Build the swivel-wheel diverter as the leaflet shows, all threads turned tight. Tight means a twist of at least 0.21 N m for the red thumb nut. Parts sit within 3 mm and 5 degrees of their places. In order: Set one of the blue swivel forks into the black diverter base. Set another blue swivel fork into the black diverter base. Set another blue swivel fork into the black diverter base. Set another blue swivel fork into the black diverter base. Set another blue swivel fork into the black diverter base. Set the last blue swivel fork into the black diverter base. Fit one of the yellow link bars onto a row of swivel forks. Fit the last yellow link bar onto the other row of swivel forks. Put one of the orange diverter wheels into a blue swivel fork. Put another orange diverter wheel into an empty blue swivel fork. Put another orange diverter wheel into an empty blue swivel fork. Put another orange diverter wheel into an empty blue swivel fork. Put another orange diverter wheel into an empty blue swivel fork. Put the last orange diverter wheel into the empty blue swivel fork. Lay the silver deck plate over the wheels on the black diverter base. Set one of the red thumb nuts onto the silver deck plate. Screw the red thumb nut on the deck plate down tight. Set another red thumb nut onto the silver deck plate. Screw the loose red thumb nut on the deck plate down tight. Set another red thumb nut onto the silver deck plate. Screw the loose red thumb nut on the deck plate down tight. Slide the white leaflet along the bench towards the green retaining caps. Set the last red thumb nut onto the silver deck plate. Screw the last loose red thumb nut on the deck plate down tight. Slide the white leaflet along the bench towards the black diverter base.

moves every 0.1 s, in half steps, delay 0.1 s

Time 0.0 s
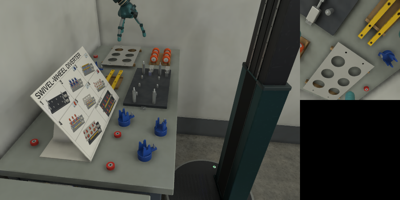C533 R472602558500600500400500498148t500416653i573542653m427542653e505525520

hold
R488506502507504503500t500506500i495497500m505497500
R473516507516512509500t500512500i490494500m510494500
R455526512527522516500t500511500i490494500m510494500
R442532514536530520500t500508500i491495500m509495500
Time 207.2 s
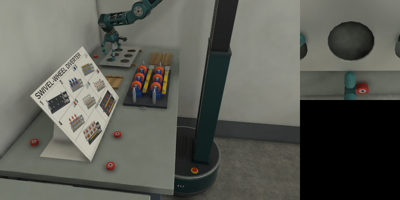C533 R433656624486599502437493423108t500425653i569540653m472516653e489577586

Ri495497500m505497500
Rt500515500i491495502m508496497
Rt500531500i472484504m523487488
Rt500543497i453473499m535479476
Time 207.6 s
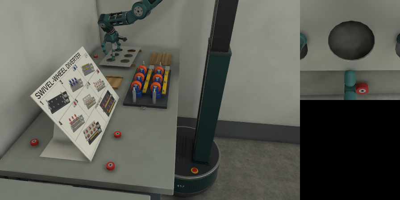C533 R433656624486599503437493423101t500428652i567539652m476514652e489577586

Rt500545495i444468495m536479474
Ri443467495m529483479
Ri444467495m526486481
Ri447468496m523487483
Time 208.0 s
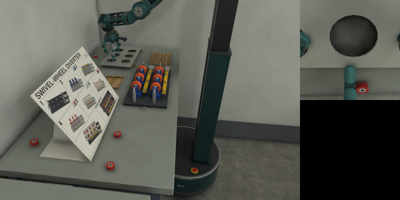C533 R433656624485599503437493423091t500432652i568539652m487508648e489577586

Rt500541496i447467497m514492490
Rt500540496i446468497m501500502
Rm491505510
Rm485508513
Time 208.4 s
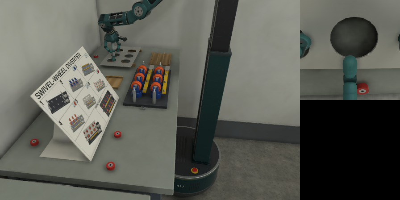C533 R434656624486599502437493423087t500433652i568539652m508495634e489577586

Rm487508511
Rm490506508
Rm490506507
Rm487507508
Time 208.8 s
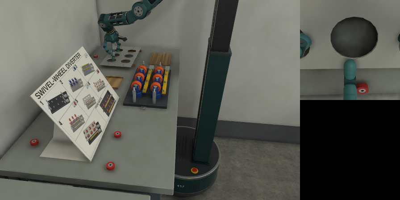C533 R433656624486599502437493423083t500433652i569540652m497502644e489577586

Rm484509509
hold
hold
Rm494503506
hold
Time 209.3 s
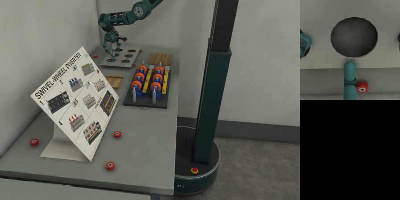C533 R433656624485599503437492423085t500433652i569540652m495503645e489577586

hold
Rm492504506
Rt500501502i503502501m489506502
Rt500501503i501501502m491505499
Rt500504504m491505499
Rt500503503i500500501m491505498
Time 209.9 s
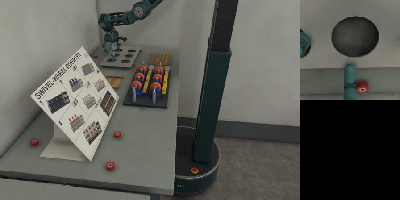C533 R433656624485599502437492423094t500431654i573542652m488507645e489577586

Rt500499502i499499501m489506500
Rt500492500i497498502m487508503
Rt500484496i495497501m486508503
Rt500483495i498499499
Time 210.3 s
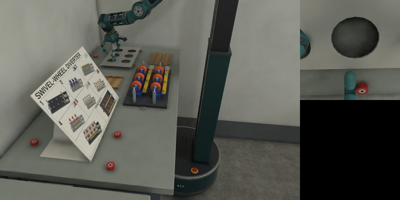C533 R434656624486599502437493423107t500426656i573542653m475514646e489576586

Rt500486496i500500498m495503501
Rt500492498i500500498
Rt500496499i500500499
Rt500500499i500500501
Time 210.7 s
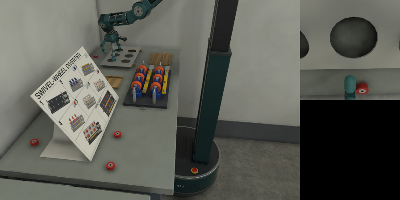C533 R433656624486599502437493423123t500409651i571541651m468518647e489576586

Rt500501500i501500501
R500496500t500502500
R500488500t500503501m500500503
R500480500t500504502i501500501m500500504
R500472500t500504502
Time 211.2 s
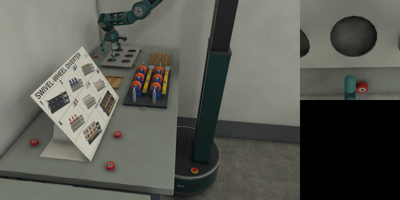C533 R433655624486599502437493423123t500411651i572542652m468519648e489577586

R500468500t500503501m500500502
R500468500
R500478500
R500490500
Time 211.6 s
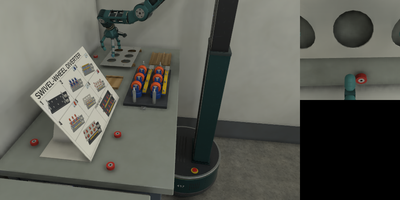C533 R433649624486599502437493423121t500415652i573542653m468519652e491579585

hold
hold
hold
R505520493500498500500
R508540488500496500500
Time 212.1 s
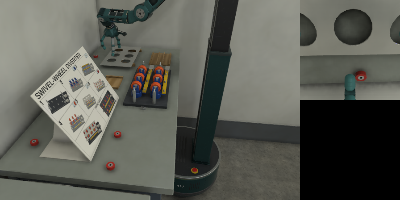C533 R433648624486599502437493423121t500415652i573542653m468519652e491579585

R507546491500496500500
R501534496
R500518500
hold
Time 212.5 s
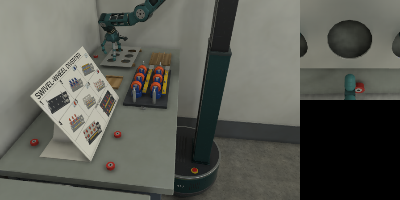C533 R435656622486599502439493421121t500415652i573542653m468519652e491579585

hold
hold
Rt500506501i498499500m502499501
Rt500512500i496497500m503498501
Rm504498501
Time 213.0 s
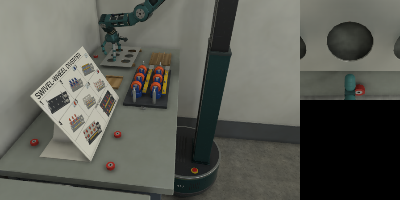C533 R435656622486599502439493421119t500417653i572542653m468519652e491579585

Rt500509500i497498500m505497500
Rt500502500i496498500m505497500
Rm505497499
Ri496497500m505497500
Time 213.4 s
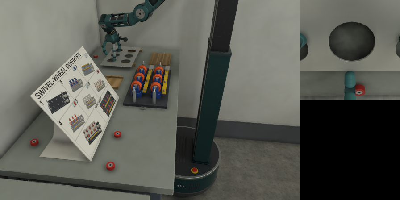C533 R435656622486599502439493421106t500426652i569540652m473516653e491579585

Rt500516501i491495503m509495497
Rt500532500i471483504m524486488
Rt500544496i452472499m536479475
Rt500545494i444467495m536479473
